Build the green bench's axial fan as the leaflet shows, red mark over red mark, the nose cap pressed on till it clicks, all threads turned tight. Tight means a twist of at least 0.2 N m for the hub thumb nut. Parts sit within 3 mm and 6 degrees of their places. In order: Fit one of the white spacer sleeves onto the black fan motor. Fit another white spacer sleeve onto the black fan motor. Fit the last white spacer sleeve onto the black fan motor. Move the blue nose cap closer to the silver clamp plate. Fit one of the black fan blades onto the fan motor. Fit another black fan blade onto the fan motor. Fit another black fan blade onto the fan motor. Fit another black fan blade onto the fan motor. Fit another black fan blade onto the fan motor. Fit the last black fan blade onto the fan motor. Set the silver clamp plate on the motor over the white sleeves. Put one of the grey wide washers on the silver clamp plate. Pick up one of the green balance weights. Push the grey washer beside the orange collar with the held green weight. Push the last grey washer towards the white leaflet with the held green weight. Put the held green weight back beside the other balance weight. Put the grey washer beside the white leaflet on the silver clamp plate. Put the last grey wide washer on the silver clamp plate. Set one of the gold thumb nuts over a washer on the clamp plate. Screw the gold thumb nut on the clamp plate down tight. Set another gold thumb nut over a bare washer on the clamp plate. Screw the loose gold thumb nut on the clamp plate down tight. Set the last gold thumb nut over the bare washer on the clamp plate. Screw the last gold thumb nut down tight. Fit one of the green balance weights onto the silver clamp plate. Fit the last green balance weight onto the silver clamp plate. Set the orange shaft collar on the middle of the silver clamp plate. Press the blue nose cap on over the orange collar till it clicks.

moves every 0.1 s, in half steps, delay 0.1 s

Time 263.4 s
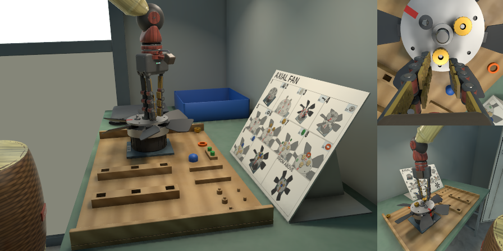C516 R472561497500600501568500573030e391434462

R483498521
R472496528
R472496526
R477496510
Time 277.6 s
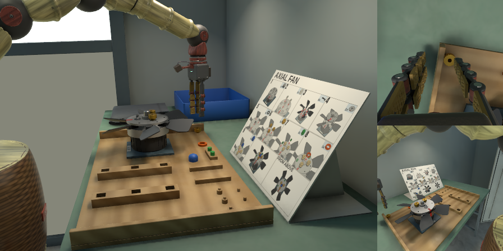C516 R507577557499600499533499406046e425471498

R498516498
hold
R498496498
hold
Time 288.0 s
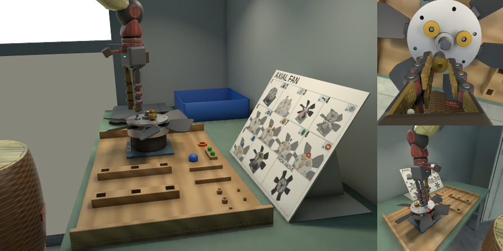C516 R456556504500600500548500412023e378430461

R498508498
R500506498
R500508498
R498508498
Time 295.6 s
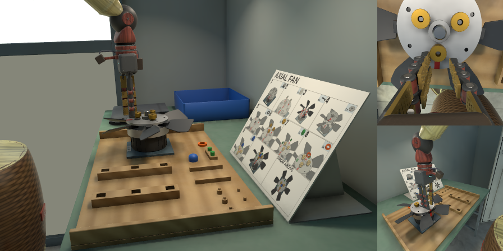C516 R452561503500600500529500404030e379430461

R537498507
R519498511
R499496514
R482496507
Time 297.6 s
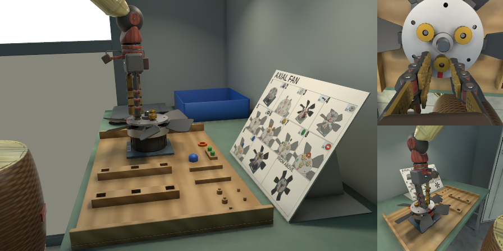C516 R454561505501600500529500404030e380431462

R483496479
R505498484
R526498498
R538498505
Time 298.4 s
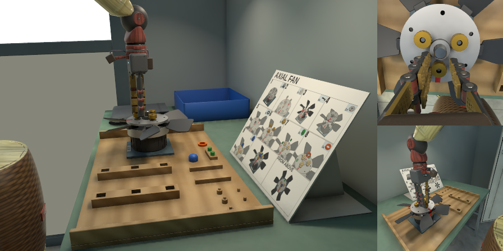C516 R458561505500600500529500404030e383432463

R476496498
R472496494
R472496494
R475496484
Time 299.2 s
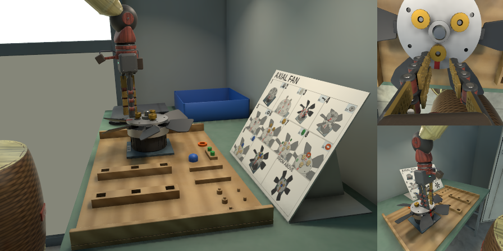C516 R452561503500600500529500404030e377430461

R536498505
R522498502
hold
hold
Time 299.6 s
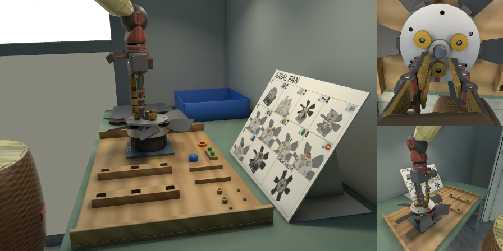C516 R458561505499600500529501404030e383432463

hold
R496496504
R491496511
R482496507
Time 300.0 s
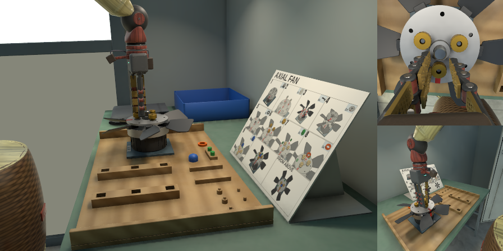C516 R458561505500600500528500404030e382432463

R476498498
R472498494
R471496492
R475496484
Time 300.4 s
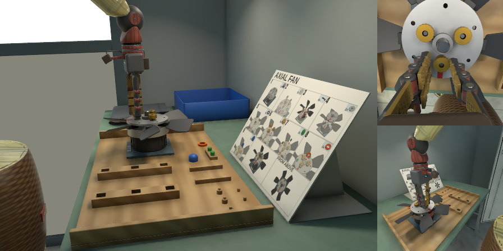C516 R454561505501600500529500404030e379430462

R482498477
R505498486
R526498498
R538498505
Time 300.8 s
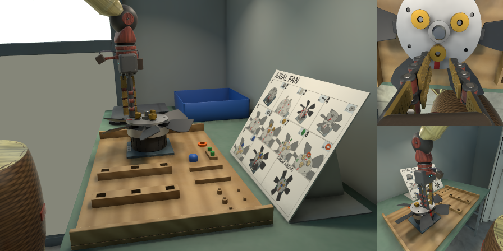C516 R452561503500600501529500404030e379430461

R537498507
R519496511
R499496514
R482496507
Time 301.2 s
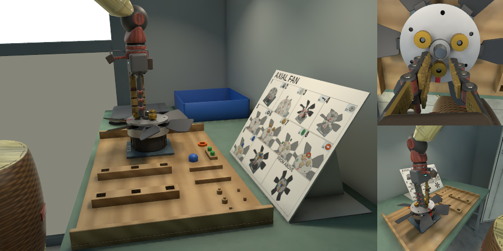C516 R458561505500600500529500404030e382432463

R476496498
R472496494
R471496492
R475496484
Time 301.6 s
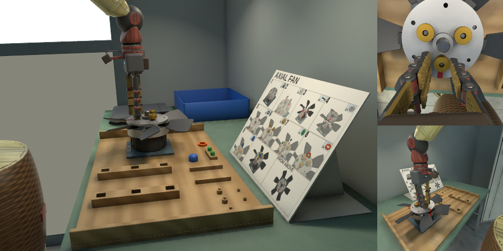C516 R454561505501600500529500404031e379430462

R482496477
R505498486
R526498500
R540498505
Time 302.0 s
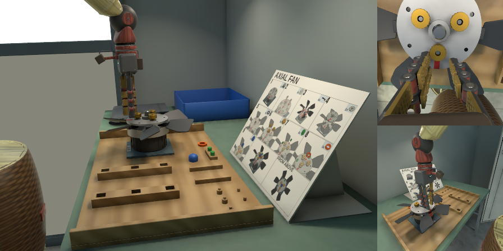C516 R451561503500600500529500404030e377430461

R537498507
R519498511
R499496514
R482496507
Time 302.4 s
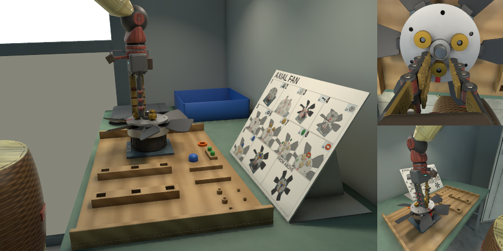C516 R458561505500600500529500404030e383432463

R476496498
R472496494
R471496492
R475496484
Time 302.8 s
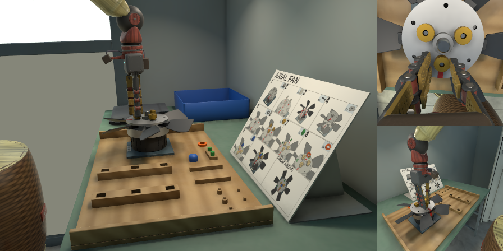C516 R454561505501600500529500404031e379430462

R482496477
R505496486
R526498500
R540498505
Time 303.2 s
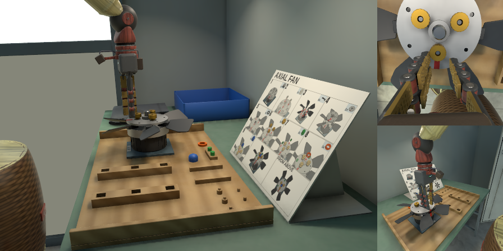C516 R451561503500600500529500404030e377430461

R537498507
R517498511
R501496514
R484496507
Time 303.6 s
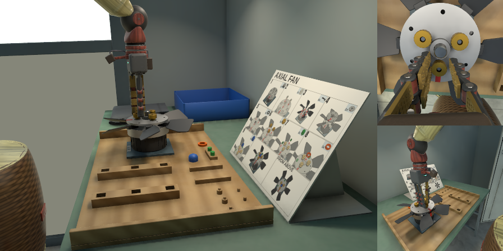C516 R458561505500600500529500404030e382432463

R476496498
R469496492
R469496492
R475496484
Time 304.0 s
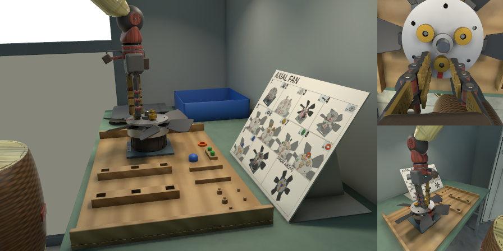C516 R454561505501600500529500404030e378430462

R482498477
R503498486
R526498500
R540498505
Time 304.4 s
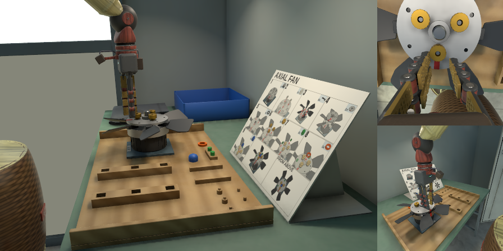C516 R451561503500600500529500404030e377430461

R540498505
R524496502
R512496497
hold
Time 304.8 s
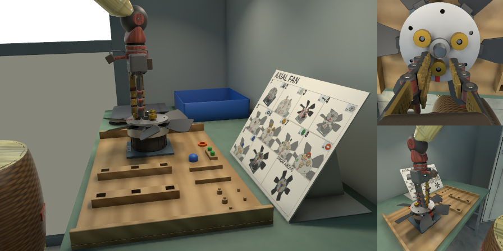C516 R458561504499600500529501404030e383432463

R502496494
R498496494500494498500
R483496493500466498500
R469496490498436500500
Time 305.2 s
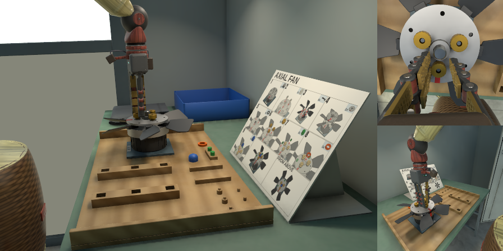C516 R458561505500600501533501406031e381431462

R473496490498420500500
R489496493500422500482
R500498498500452500500
hold
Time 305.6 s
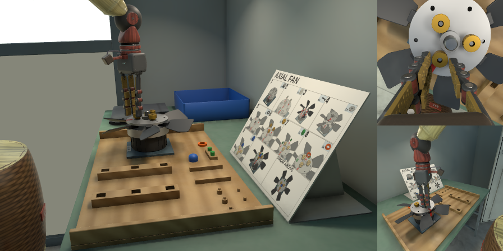C516 R454561503500600501577500436030e380431462

R498498498500498500500
hold
hold
hold
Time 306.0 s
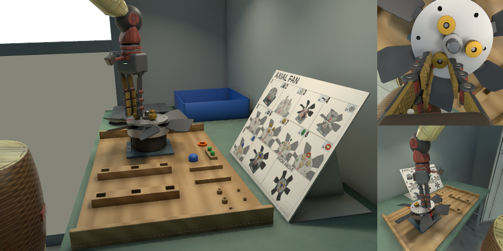C516 R455561503500600500579500438025e379431462

hold
hold
hold
R498496498500508500500
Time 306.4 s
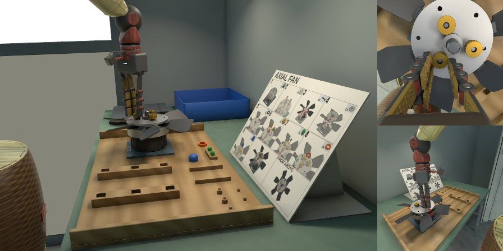C516 R455561503500600500579500438025e379431462

R496496498500516500500
R496496498500522500500
R496496498500524500500
R496496498500518500500
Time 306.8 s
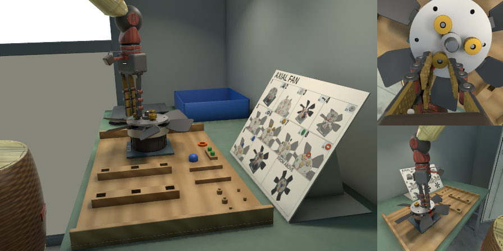C516 R454561503500600500571500430025e379431462

R498496498500512500500
R498496500500510500500
R498496500500510500500
R498496498500510500500
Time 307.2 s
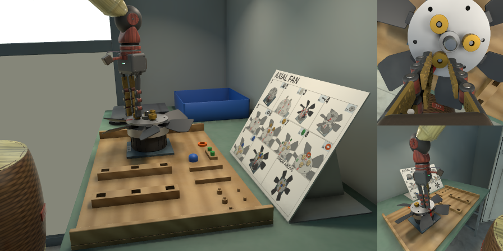C516 R454561503500600500565500424025e379431462

R498496498502510500500
R498496498502516500500
R496496498500522500500
R496496500500526500500
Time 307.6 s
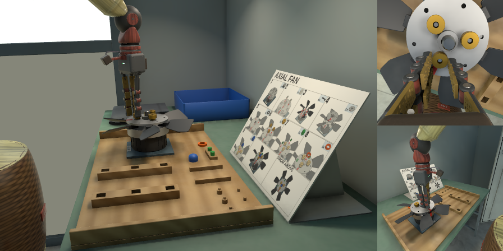C516 R454561503500600500558500418025e379430462

R498496500500528500500
R500496500500530500500
R500496502500532500500
R500496502502534500500
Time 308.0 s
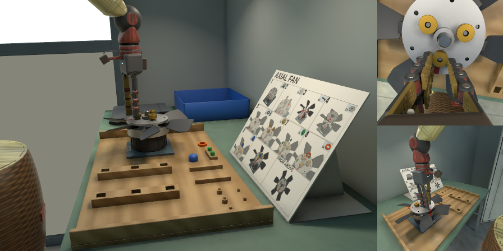C516 R454561504500600499539500408023e379431462

R500496500502536500500
R500496500502538498500
R498496498500494500500
hold
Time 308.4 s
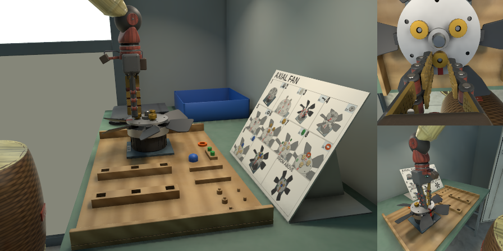C516 R454561504500600500522500402023e379431462

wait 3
R498496498500498500510
R498496498500498500508
hold
hold
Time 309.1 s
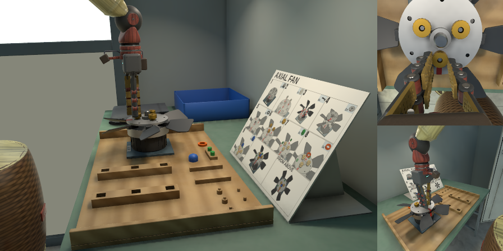C516 R454561504499600500526500403023e380431462

hold
hold
hold
R500498496
hold
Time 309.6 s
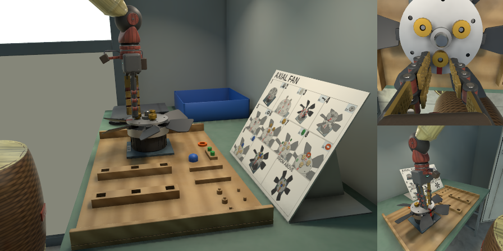C516 R453561504499600500526500404031e379431462

hold
hold
R498478498
R504462498502500500497
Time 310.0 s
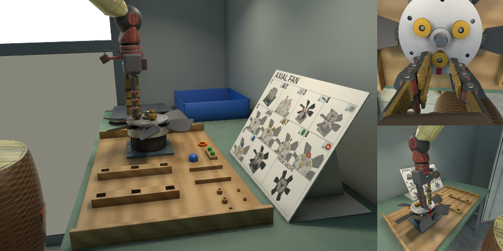C516 R454560504499600500526500404031e379430462

R528458492
R557468484500500500500
R583484480
R595496479
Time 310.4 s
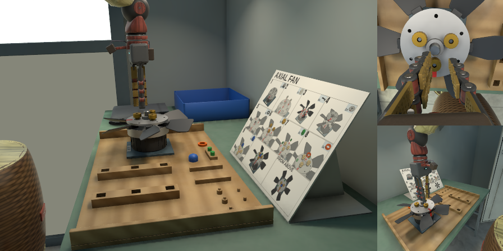C516 R462553502500600500526501404028e381430461

R595508477
R595512477
R595514477
R595518477
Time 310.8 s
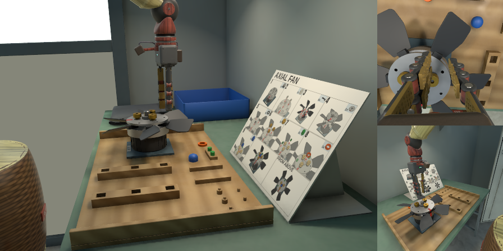C516 R486556497499600500526501404028e400438464

R595520477500498496500
R593522479
R585532482
R573546483
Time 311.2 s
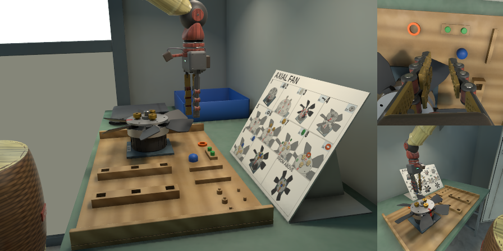C516 R504561493499600500527500404028e412445465

R545564489
R518574495
R500564498
R496542498
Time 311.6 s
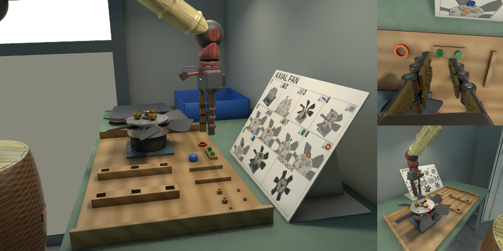C516 R513576491499600500527500404028e423455466

R496518498
hold
hold
hold
R500516500502500500495
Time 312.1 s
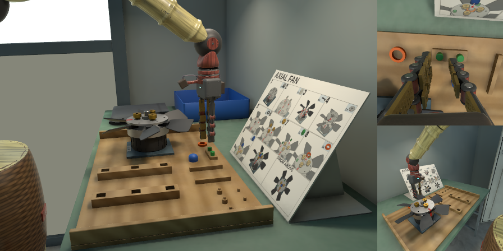C516 R513580491500600500527500404028e425457466

R500534502
R500540500
R500532498500500500500
R498516496
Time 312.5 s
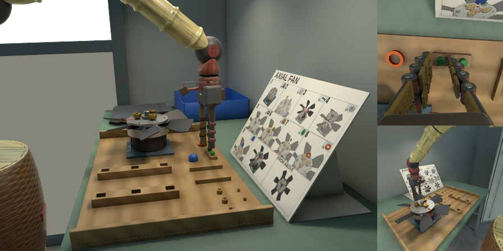C516 R513587492500600501527501404028e428461467

hold
hold
R498498498500500500487
hold
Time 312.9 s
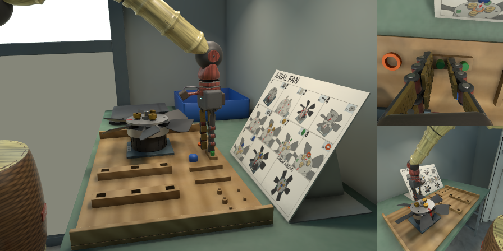C516 R513588492500600500527500404023e428461467

hold
hold
hold
R498496498500500500497
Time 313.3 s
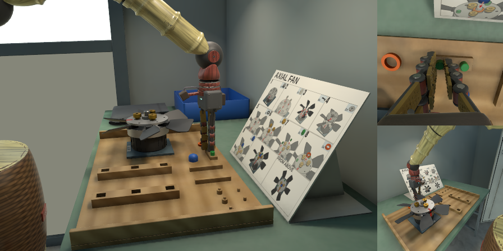C516 R513589492500600500527500404012e428461467

hold
hold
R498486498
R498474500
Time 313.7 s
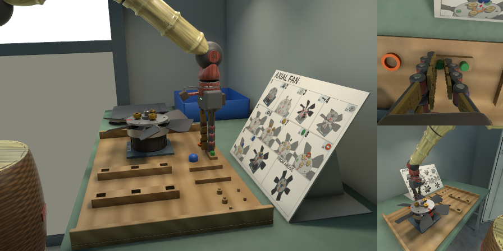C516 R513588492500600500527500404012e428461467

R498456500
R496440498
R494420498
R490406501
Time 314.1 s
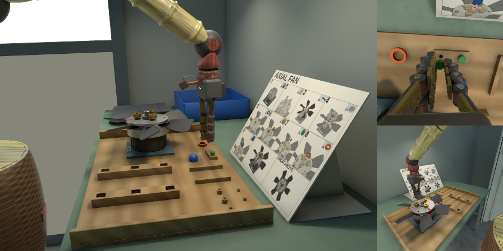C516 R513578492500600500527500404012e425457467

R478404508
R463416515
R438444524
R416468536
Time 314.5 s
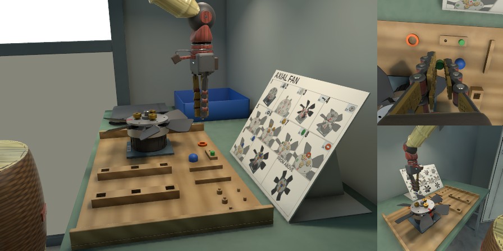C516 R507560495501600500527500404012e416448466

R407482541
R407482541
R410488536
R420494532
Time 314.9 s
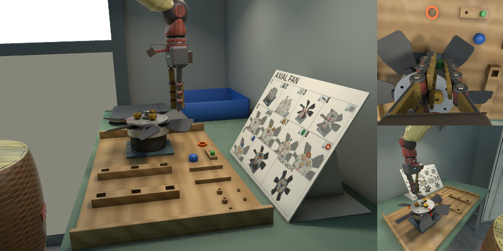C516 R487556504501600500527500404012e402439467

R447508522
R473520510
R492516503
R498504498
